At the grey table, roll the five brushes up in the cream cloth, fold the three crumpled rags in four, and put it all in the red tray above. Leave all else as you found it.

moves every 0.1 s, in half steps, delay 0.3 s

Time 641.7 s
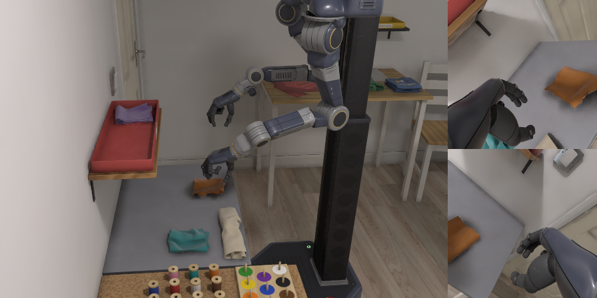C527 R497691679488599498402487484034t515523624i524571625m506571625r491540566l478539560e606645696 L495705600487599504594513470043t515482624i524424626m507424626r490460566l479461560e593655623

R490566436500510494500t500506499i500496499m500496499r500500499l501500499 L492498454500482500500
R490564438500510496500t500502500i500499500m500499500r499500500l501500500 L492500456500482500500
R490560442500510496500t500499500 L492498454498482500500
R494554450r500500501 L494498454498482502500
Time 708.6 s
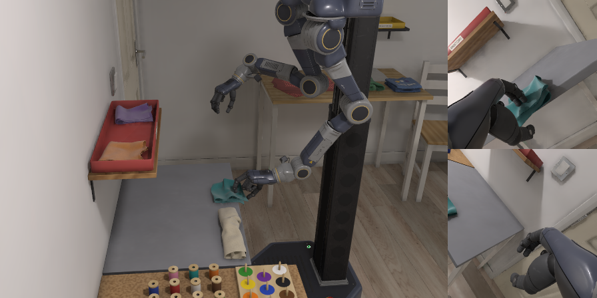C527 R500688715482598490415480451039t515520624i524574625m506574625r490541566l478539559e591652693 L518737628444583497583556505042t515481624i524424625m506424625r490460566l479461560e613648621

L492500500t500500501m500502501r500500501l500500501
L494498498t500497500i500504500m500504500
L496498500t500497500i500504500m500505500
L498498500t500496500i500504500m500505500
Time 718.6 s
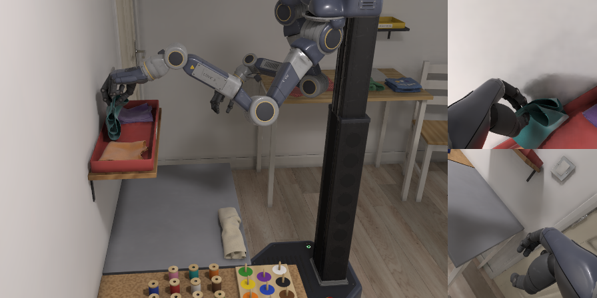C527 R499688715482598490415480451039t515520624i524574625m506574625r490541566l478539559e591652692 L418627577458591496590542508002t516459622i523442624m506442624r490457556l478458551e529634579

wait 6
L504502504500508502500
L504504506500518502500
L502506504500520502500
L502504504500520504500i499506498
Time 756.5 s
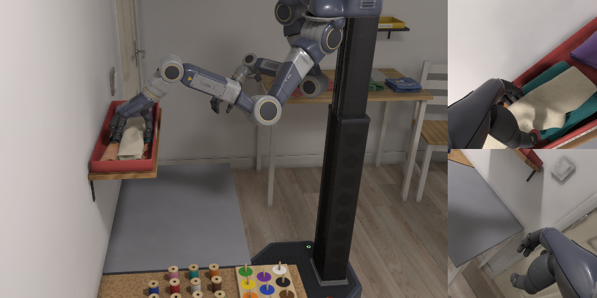C527 R499688715482598490415480451039t515520624i524574625m506574625r490541566l478539559e591652692 L434647563497600500600503509067t515495625i521412625m504412625r487411622l472409609e530632574

hold
hold
hold
hold
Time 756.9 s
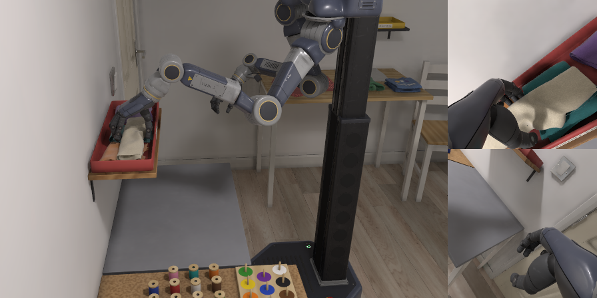C527 R499688715482598490415480451039t515520624i524574625m506574625r490541566l478539559e591652692 L434647563497600500600503509067t515495625i521412625m504412625r487411622l472409609e530632574

hold
hold
hold
hold
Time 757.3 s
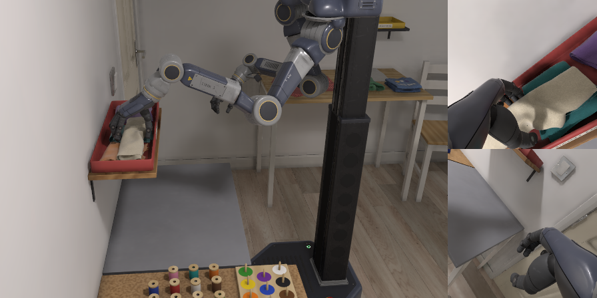C527 R499688715482598490415480451039t515520624i524574625m506574625r490541566l478539559e591652692 L434647563497600500600503509067t515495625i521412625m504412625r487411622l472409609e530632574

hold
hold
hold
hold
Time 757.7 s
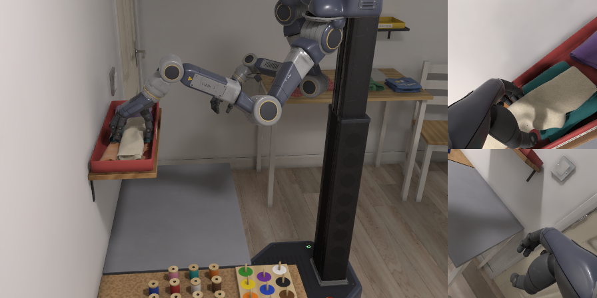C527 R499688715482598490415480451039t515520624i524574625m506574625r490541566l478539559e591652692 L434647563497600500600503509067t515495625i521412625m504412625r487411622l472409609e530632574

hold
hold
hold
hold
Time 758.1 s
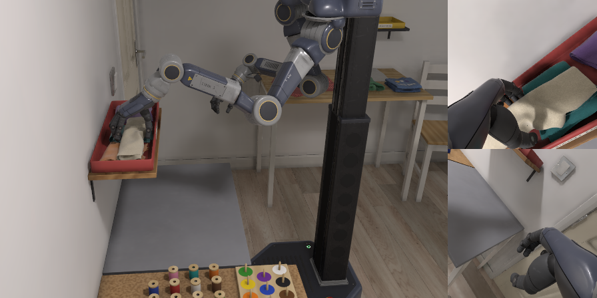C527 R499688715482598490415480451039t515520624i524574625m506574625r490541566l478539559e591652692 L434647563497600500600503509067t515495625i521412625m504412625r487411622l472409609e530632574

hold
hold
hold
hold
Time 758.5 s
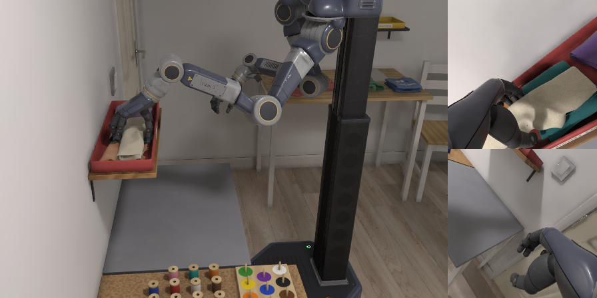C527 R499688715482598490415480451039t515520624i524574625m506574625r490541566l478539559e591652692 L434647563497600500600503509067t515495625i521412625m504412625r487411622l472409609e530632574

hold
hold
hold
hold
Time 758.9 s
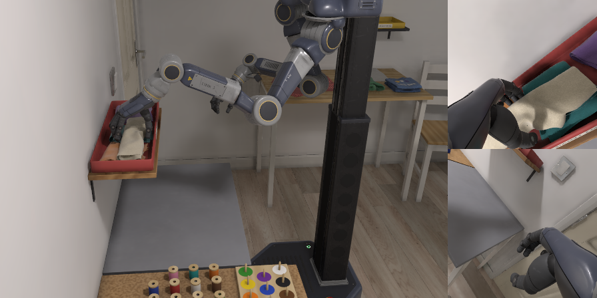C527 R499688715482598490415480451039t515520624i524574625m506574625r490541566l478539559e591652692 L434647563497600500600503509067t515495625i521412625m504412625r487411622l472409609e530632574

hold
hold
hold
hold
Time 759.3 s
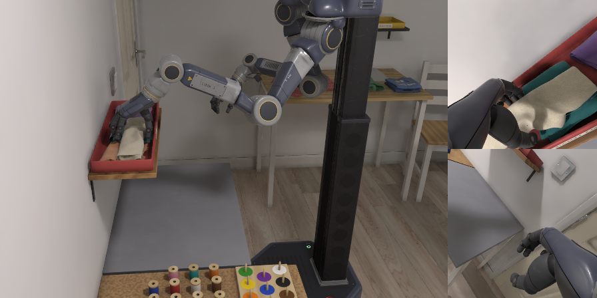C527 R499688715482598490415480451039t515520624i524574625m506574625r490541566l478539559e591652692 L434647563497600500600503509067t515495625i521412625m504412625r487411622l472409609e530632574

hold
hold
hold
hold
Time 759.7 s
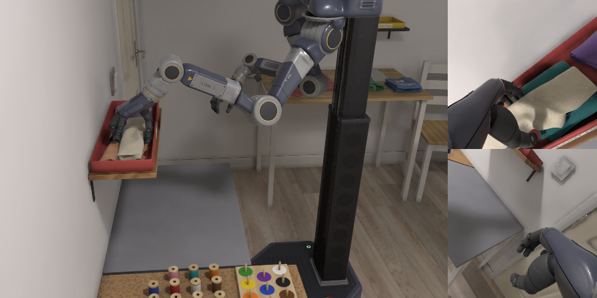C527 R499688715482598490415480451039t515520624i524574625m506574625r490541566l478539559e591652692 L434647563497600500600503509067t515495625i521412625m504412625r487411622l472409609e530632574

hold
hold
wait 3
L502476502
L502452502
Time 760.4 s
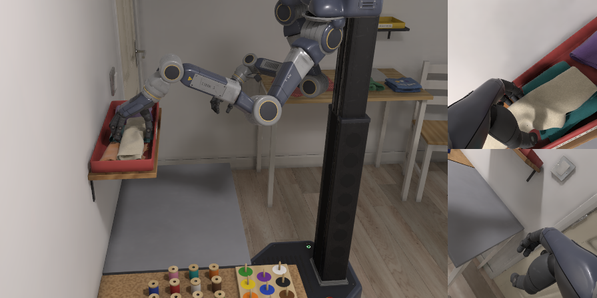C527 R499688715482598490415480451039t515520624i524574625m506574625r490541566l478539559e591652692 L434647563497600500600503509067t515495625i521412625m504412625r487411622l472409609e530632574

L502440502e484470484
L504440502
L512440502
L522442504
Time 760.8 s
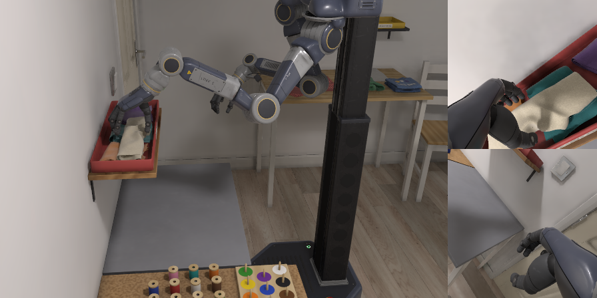C527 R499688715482598490415480451039t515520624i524574625m506574625r490541566l478539559e591652692 L433641563496600500600504509067t515495625i521412625m504412625r487411622l472409609e528630573

L538452506
L554462506
L568476508
L580488510
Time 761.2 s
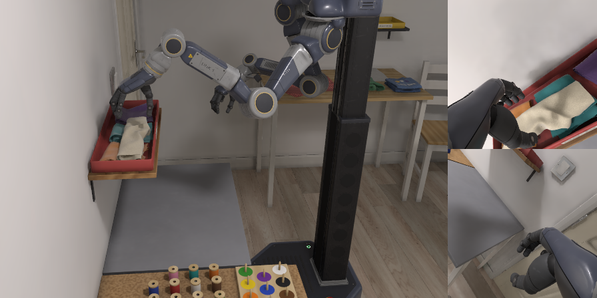C527 R499688715482598490415480451039t515520624i524574625m506574625r490541566l478539559e591652692 L437628564496600500600504509068t515495625i521412625m504412625r487411622l472409609e526625570

L588498514
L594506514
L596514514
L596520514
